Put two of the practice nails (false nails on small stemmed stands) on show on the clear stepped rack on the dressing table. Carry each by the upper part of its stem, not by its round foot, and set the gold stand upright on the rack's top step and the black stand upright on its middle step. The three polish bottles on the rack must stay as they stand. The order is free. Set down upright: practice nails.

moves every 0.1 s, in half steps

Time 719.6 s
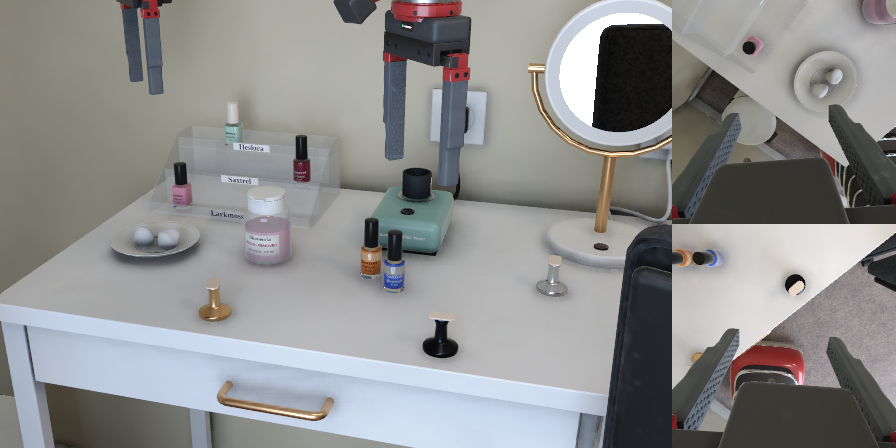C522 R520562436500600500549500413080e480487406 L435560519500600500549500413080e412497476

R497498497 L499498497500500500460
R500494494500502500500 L512508496503502492500e483520506
R509488488503504499500e510474497 L533522486506506483500e447548512
R517480483503506497500e511470493 L550536469510512472500e407572515
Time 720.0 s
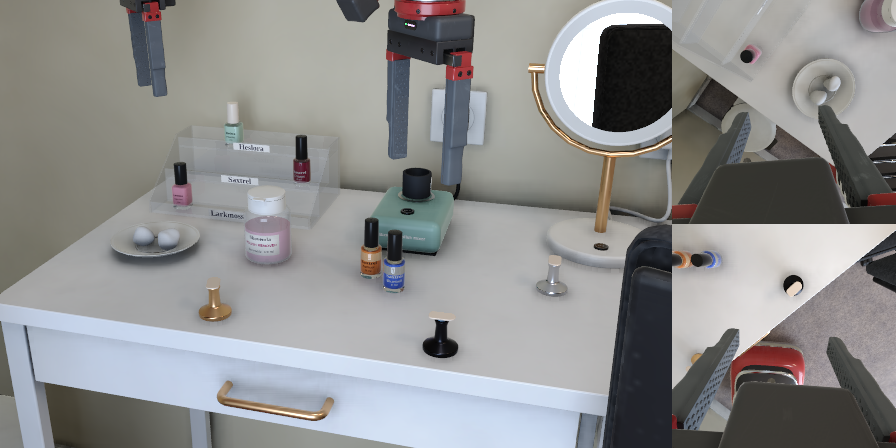C522 R521561435500600500548500412080e480486406 L437562519504600502548500412054e409500476

R522474480503508497500 L556544446511516464500e381584516
R529468479504508495500 L553544419511518459500e366584505
R530468475506510496500 L546540397509520457500
R532468471506510496500 L541534381508520456500
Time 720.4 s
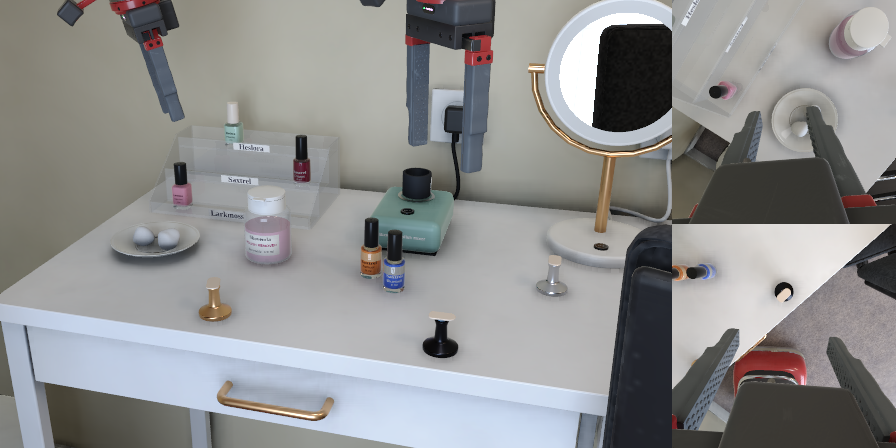C522 R525557432502600502544501410080e482481404 L446568509525596509539498408040e390512478

R535466468506512496500 L538530373508520454500
R538462467506514496500 L536524371509520452500e406598449
R540460466506514496500 L535520368510522450500e413602434
R540460466506514494500 L536512373510520448500e419594424
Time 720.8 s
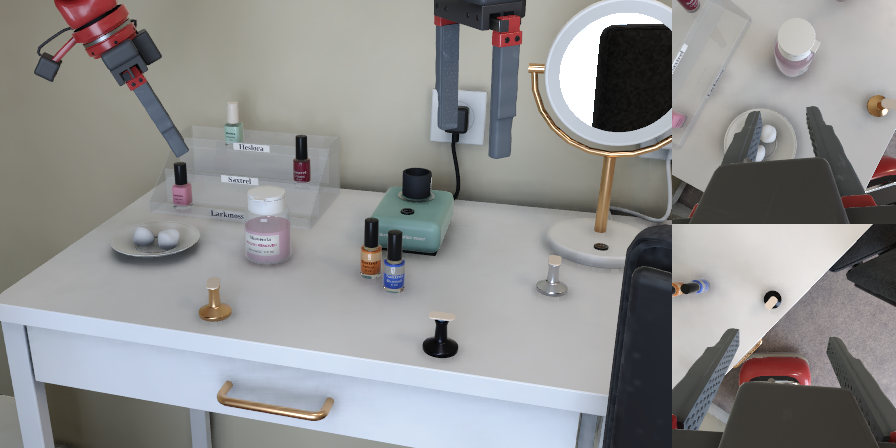C522 R532551427505600505538503407080e485478400 L451573489548587510528496404040e373524471

R539460463506514494500 L532504376512520449500
R535460464506514494500 L523506372511520451500e423572408
R533460463506514496500 L517502376511520453500e429572402
R531464467506512496500 L513496383510520455500
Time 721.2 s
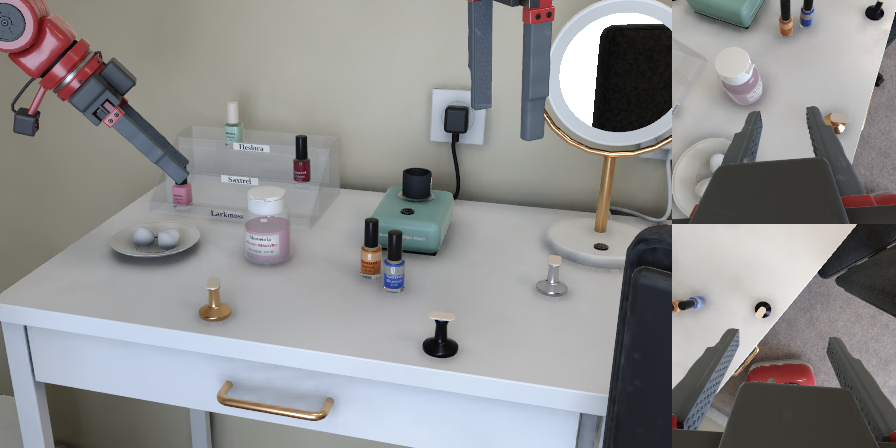C522 R537545422508599508531505405080e487475396 L455575470569572510517497402040e361535457

R529466466506512496500 L508492396510518461500
R526470469506510496500 L504490406509516465500
R521474471505510498500 L502492420508514471500e457534431
R515478478 L500492436507510475500e469536438
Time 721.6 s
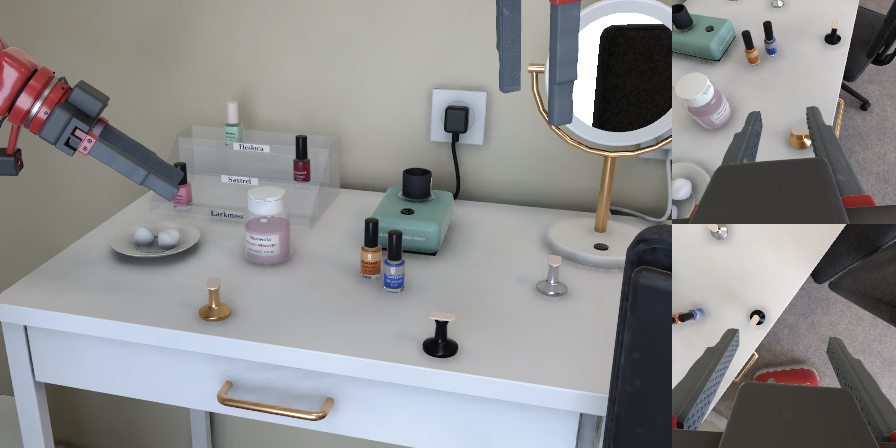C522 R542541418510599510525508404080e488473392 L456574456581558507509499400040e352541445

R510486484503504499500 L499494457e482528455
R503492491 Le493514478
hold
hold
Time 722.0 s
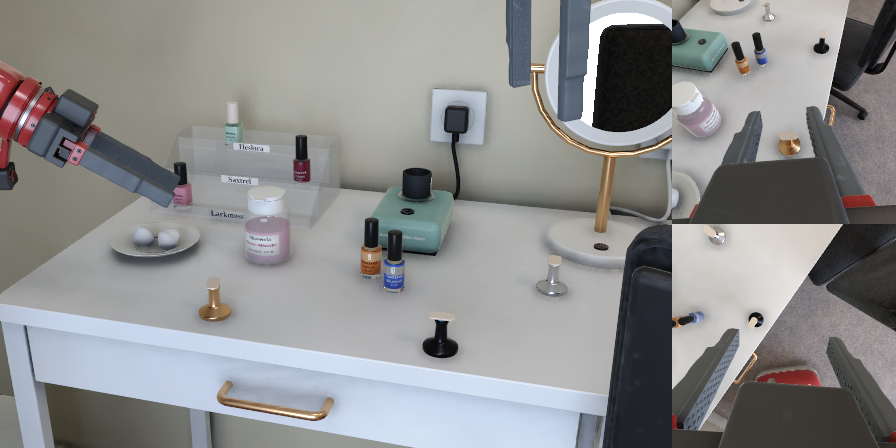C522 R543540416511599511524508403080e489472391 L456573452584553506507500400040e349545439

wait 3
R497496497 L499496497
R495496496 L497496497
hold
hold
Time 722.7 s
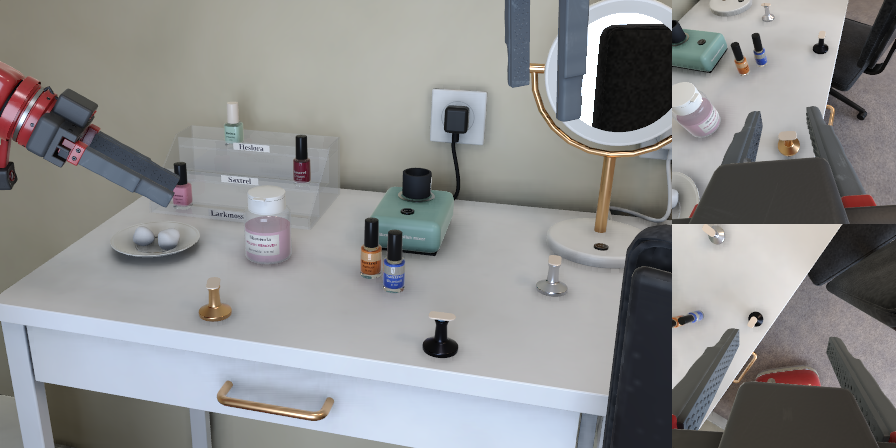C522 R543540416511599511524508403080e489472391 L456573452584553506507500400040e349544439

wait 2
R499502497 L498502499
R499516497e504516499 L498514499e503520503
R499534497e504536499 L498532499e503538503
R499552497e504554499 L499552497e504556501
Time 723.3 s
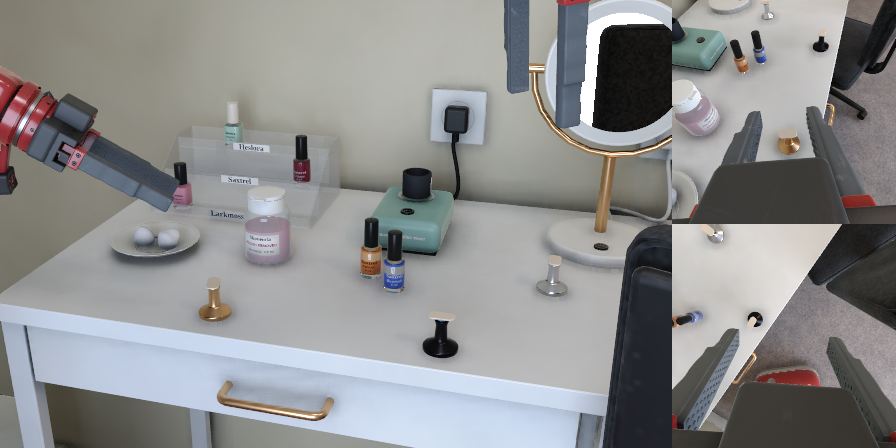C522 R543542416511599511524508403080e489475391 L456575452584553506507500400040e349546439

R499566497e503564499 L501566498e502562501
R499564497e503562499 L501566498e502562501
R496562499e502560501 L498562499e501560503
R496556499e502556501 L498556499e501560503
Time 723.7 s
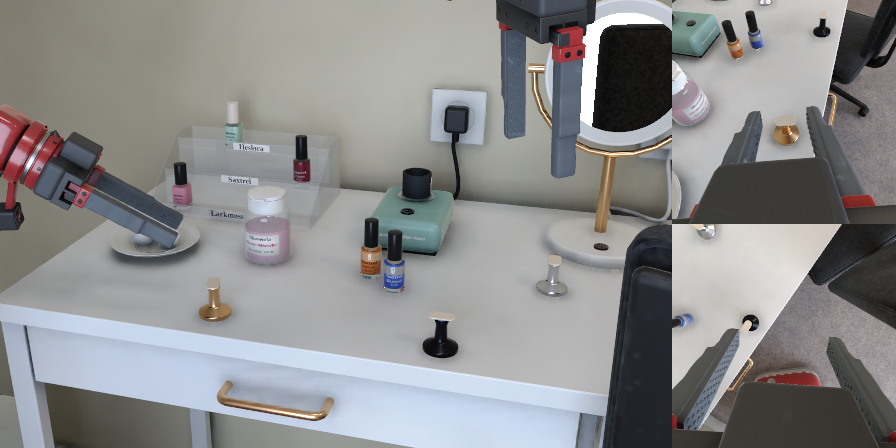C522 R543552416511599511524508403080e489485391 L456586452585553506507500400040e349556439

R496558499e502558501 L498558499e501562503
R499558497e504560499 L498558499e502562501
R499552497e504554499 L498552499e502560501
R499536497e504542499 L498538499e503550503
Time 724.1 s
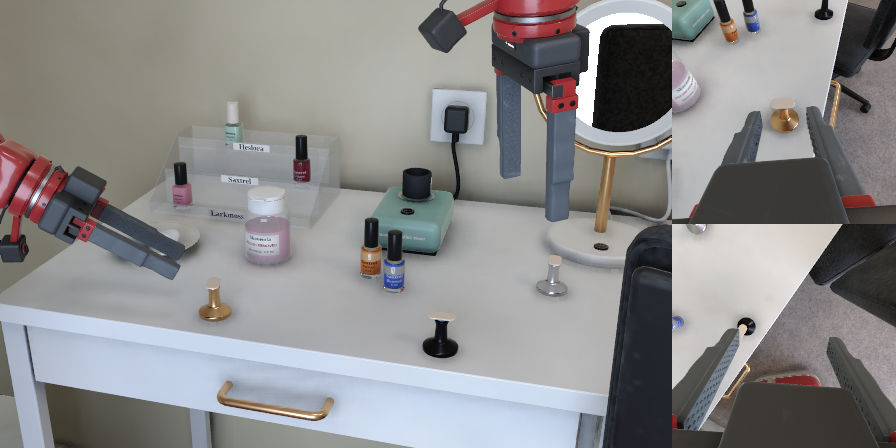C522 R543562416511599511524508403080e489494391 L456595452584553506507500400040e349566438

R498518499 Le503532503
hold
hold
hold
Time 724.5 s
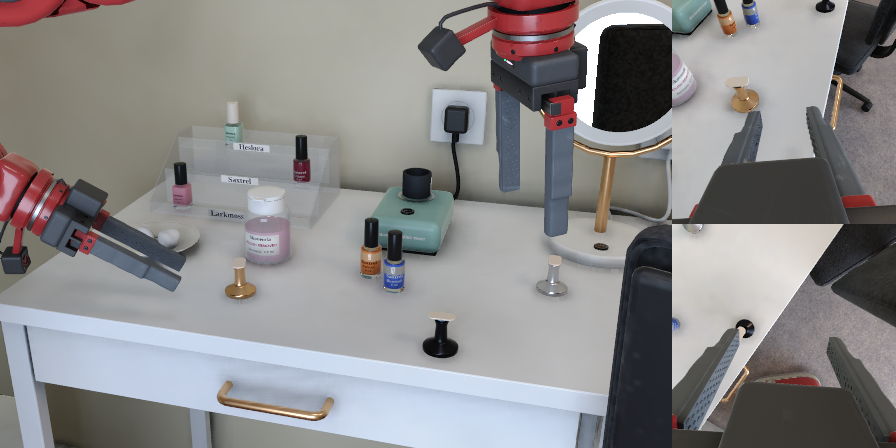C522 R543564416511599511524508403080e489497391 L456598452584553506507500400040e349570439

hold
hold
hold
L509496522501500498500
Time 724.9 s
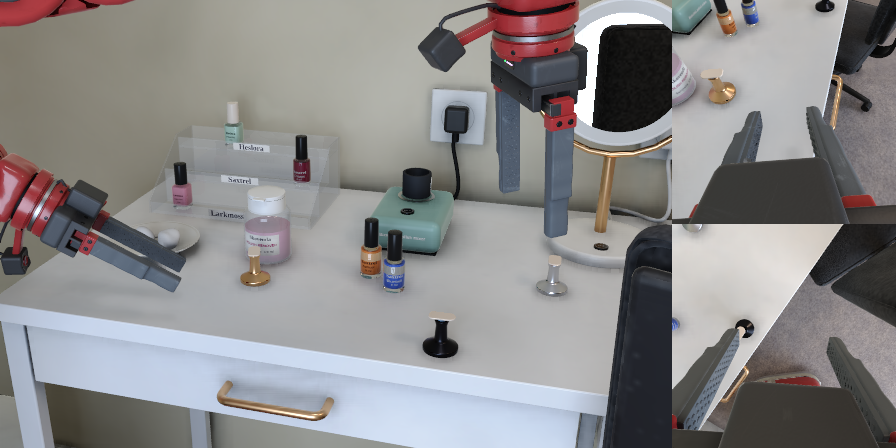C522 R543564416511599511524508403080e489498391 L456598452584553506507500400040e349570439

L519494547499500496500
L530494570500498494500
L535496581501496492500
L533496578501496492500
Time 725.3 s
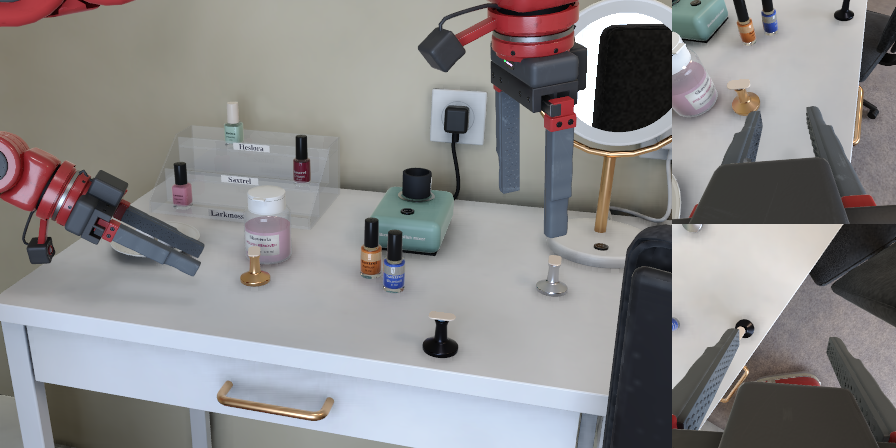C522 R543564416511599511524508403080e489498391 L461597463586550506507500400040e353569445

L529500572502496494500
L524502562502496494500
L521502554502496494500
L512500536
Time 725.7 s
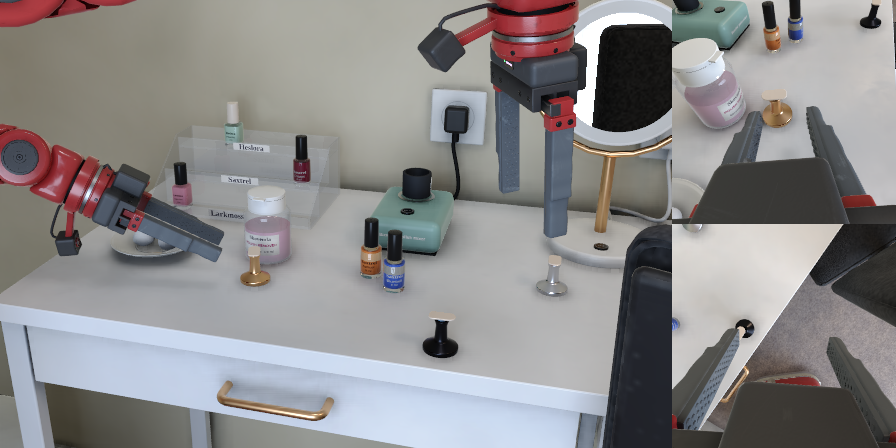C522 R543564416511599511524508403080e489498391 L465598473588547508509500400040e357570451

L506498519
hold
hold
hold
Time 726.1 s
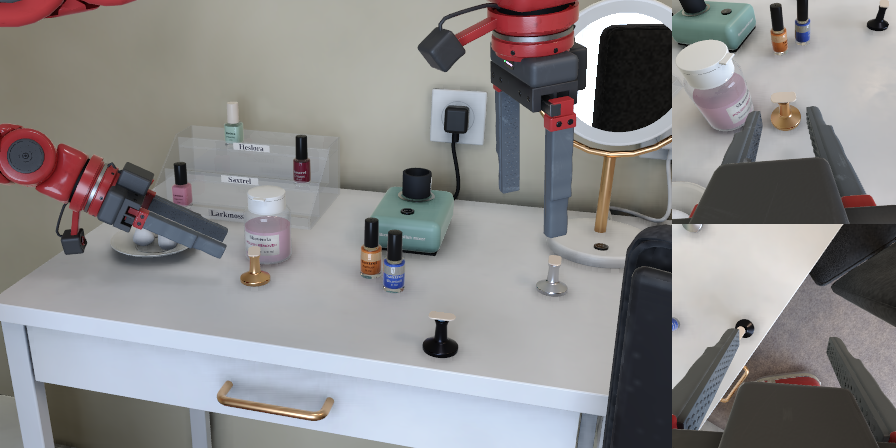C522 R543564416511599511524508403080e489498391 L465598474588547508509500400040e358571452

L511508500
L521518501
L529524502
L532526501
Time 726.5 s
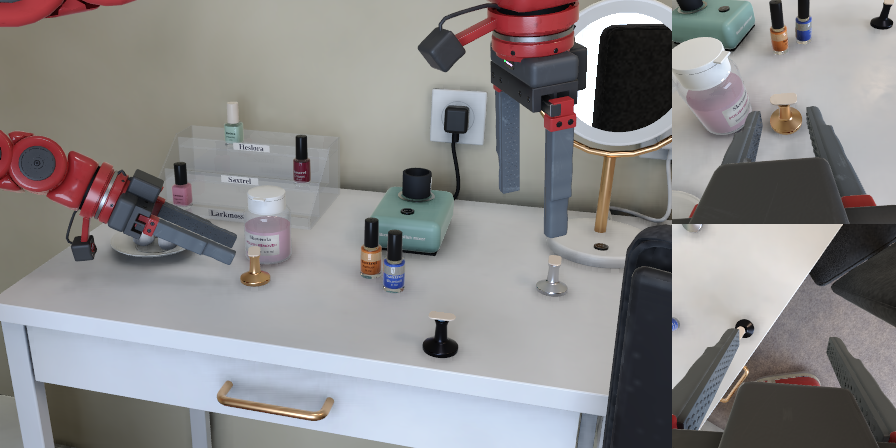C522 R543564416511599511524508403080e489498391 L468601475588547508509500400040e361572452

L529522502
L525520501
L523516500
L520512499
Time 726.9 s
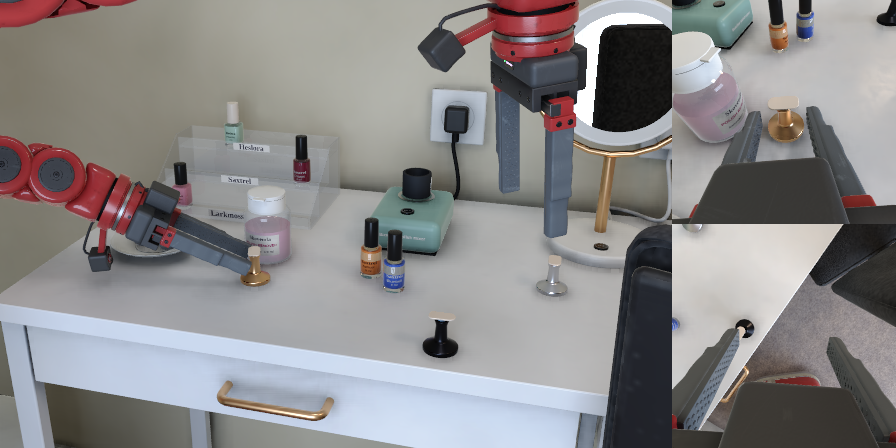C522 R543564416511599511524508403080e489498391 L473604475588547508509500400040e365575452

L515506499
hold
hold
hold
hold
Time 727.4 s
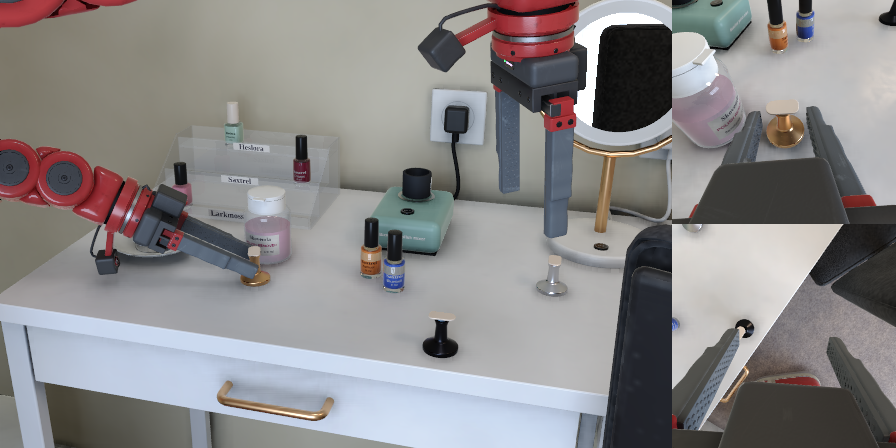C522 R543564416511599511524508403080e489498391 L474605475588547508509500400040e367576452

hold
hold
L498496499
L497496501
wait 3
L501498498500500500460
hold
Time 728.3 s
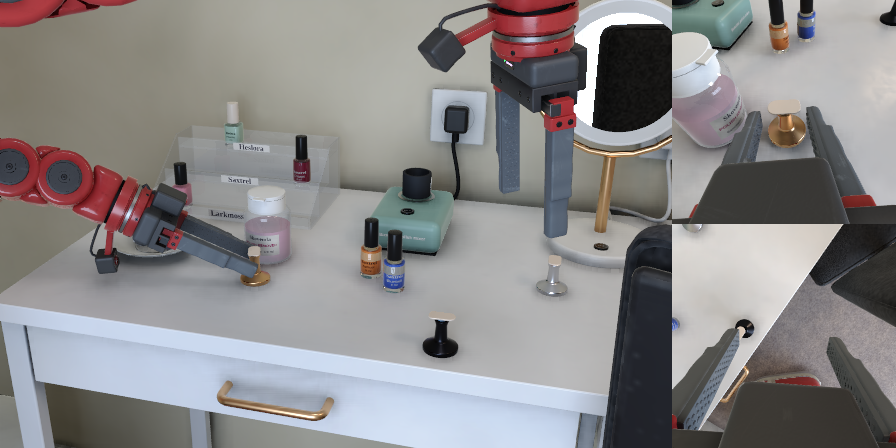C522 R543564416511599511524508403080e489498391 L474605475588547508509500400040e367575452

hold
hold
hold
hold
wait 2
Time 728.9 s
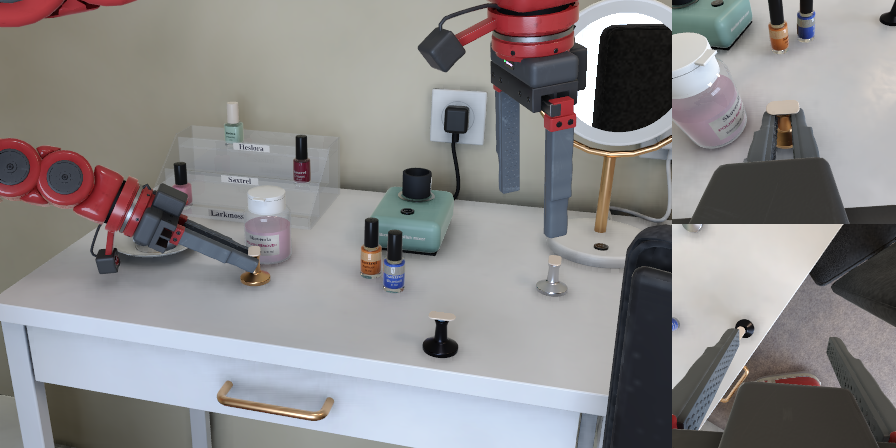C522 R543564416511599511524508403080e489498391 L474605475588547508509500400012e367575452

L501478498
L505456498
L520430497
L537414497
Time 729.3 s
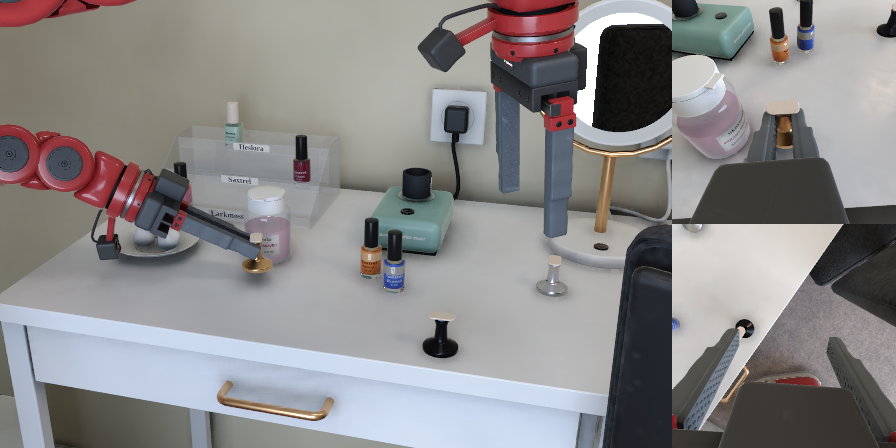C522 R543564416511599511524508403080e489498391 L476599475588547509510500400012e368573453

L556400497500496500500
L566396499500490500500
L570390513500478500500
L565392532501466498500
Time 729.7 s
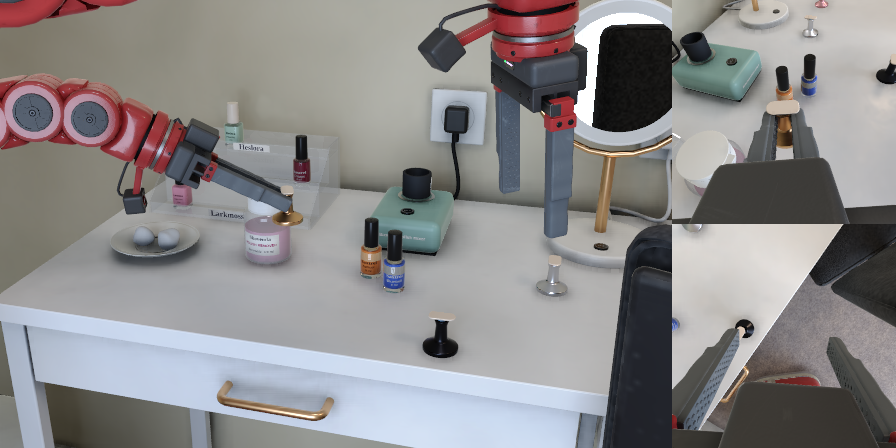C522 R543564416511599511524508403080e489498391 L486583476587548514516500401012e379568457

L547404564501456498500
L530416592501452498500
L509434616500452500500e561462520
L497444631501454498500e550462527
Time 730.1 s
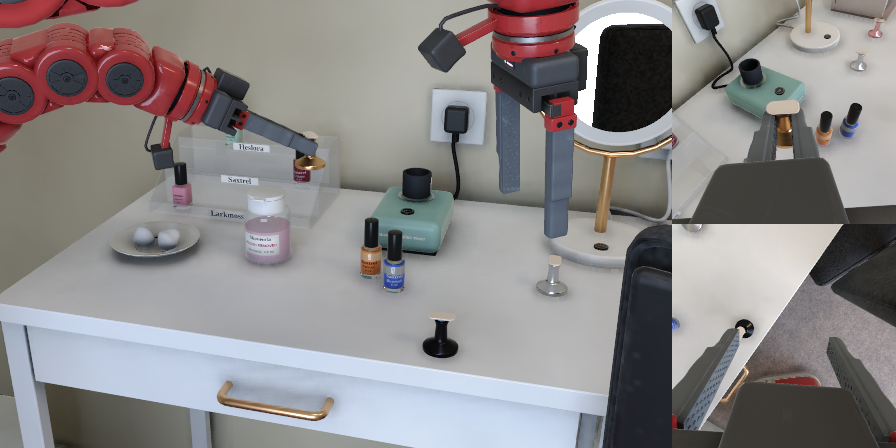C522 R543564416511599511524508403080e489498391 L492570490581547535539500408012e392562458

L487456640500454500500e544462531
L482464644500454500500
L479468646502454501500
L475480646502454501500
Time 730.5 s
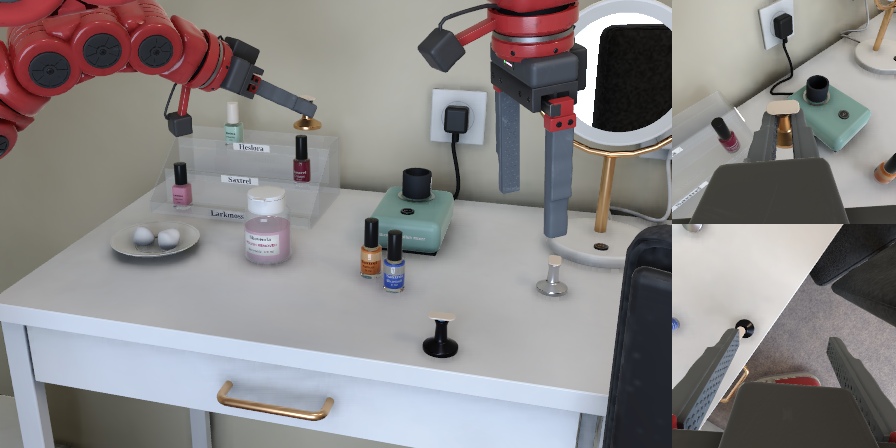C522 R543564416511599511524508403080e489498391 L489565513570548553561499420012e398556463

L470496642502452501500
L465508636503454499500
L464524621502466501500
L465534609502480501500
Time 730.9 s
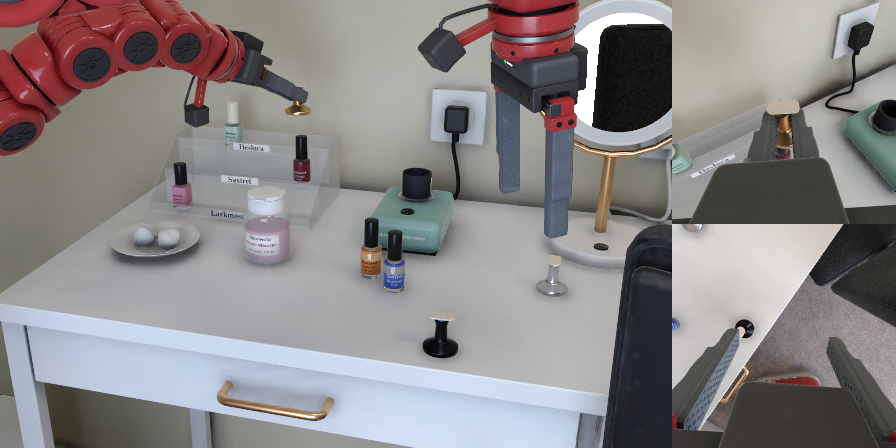C522 R543564416511599511524508403080e489498391 L485567534557547567577499436012e405553466

L467542592
L467548579
L468550565
L472546554
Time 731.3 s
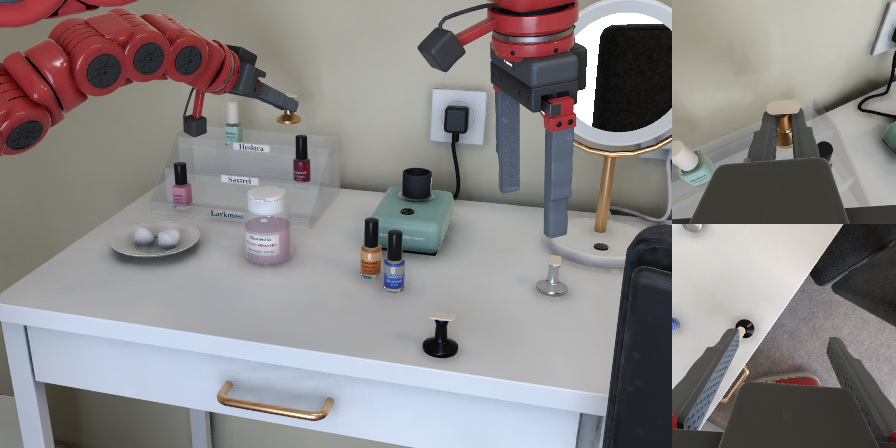C522 R543564416511599511524508403080e489498391 L481574547555547569578500438012e405554470

L476542542
L480534533
L486522521
hold
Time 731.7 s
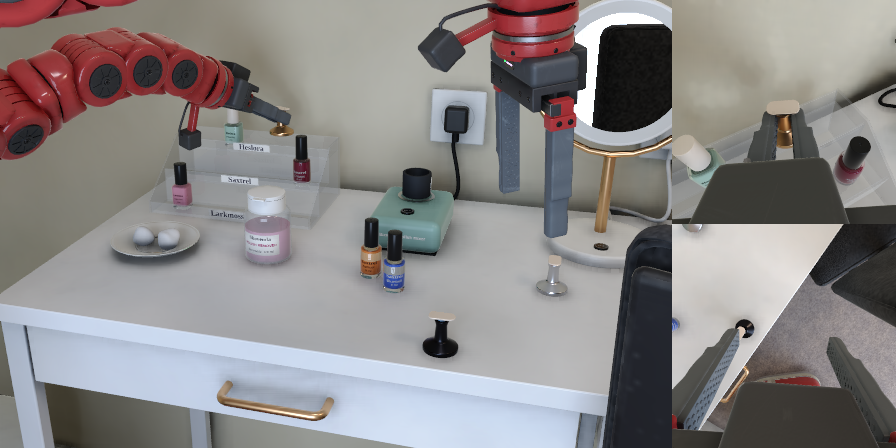C522 R543564416511599511524508403080e489498391 L478580553555547569578500438012e404556471

hold
hold
L499498497
hold
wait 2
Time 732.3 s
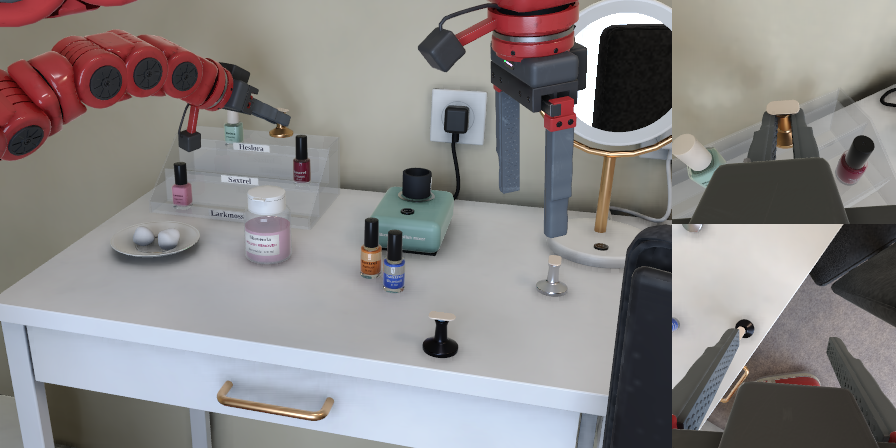C522 R543564416511599511524508403080e489498391 L478580553555547569578500438012e404557471

L499496497
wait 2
L499506497
L497516497
L497524497
L499524497
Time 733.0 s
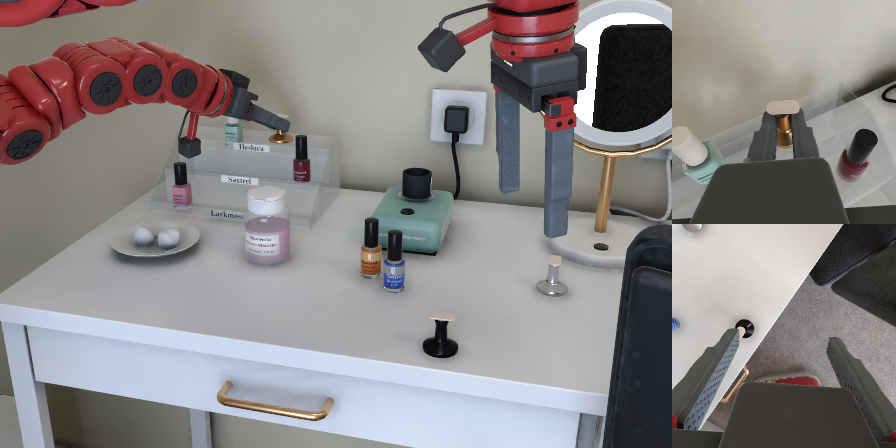C522 R543564416511599511524508403080e489498391 L478583553555547569578500437012e404558471

L498520499
L498516499
hold
hold
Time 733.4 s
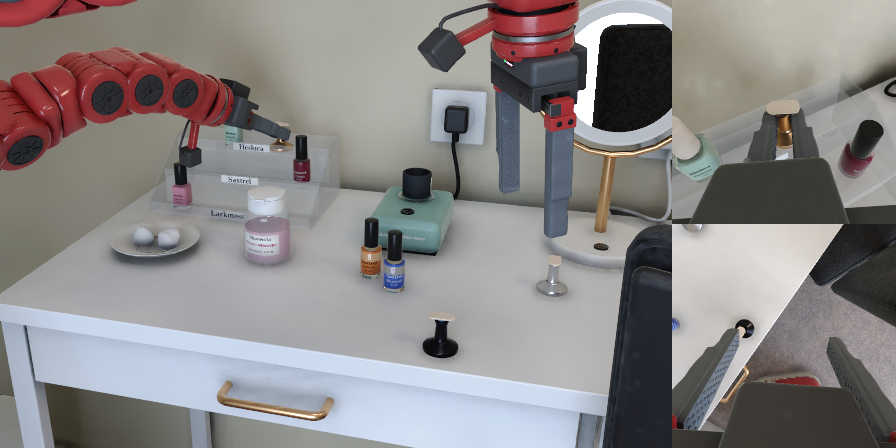C522 R543564416511599511524508403080e489498391 L478586553555547569578500437012e404559470

hold
hold
L499498497500498500528
hold
hold
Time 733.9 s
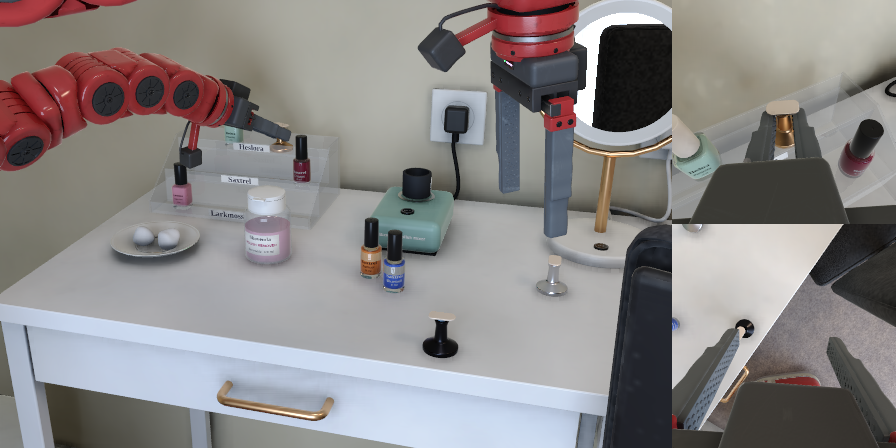C522 R543564416511599511524508403080e489498391 L478586552555547569578500438022e404559470

L498498499500500500500
hold
hold
hold
hold
